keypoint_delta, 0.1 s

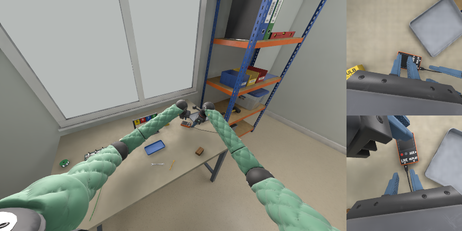R 173 668 761, -39 90 17, 40 0 92, 30. L 95 648 819, 17 88 44, 93 0 -37, 16. Camera 1478, 0 60 80, 100 0 0

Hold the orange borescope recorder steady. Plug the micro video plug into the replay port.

R498505503499500500500499500 L501507502499500500499500500
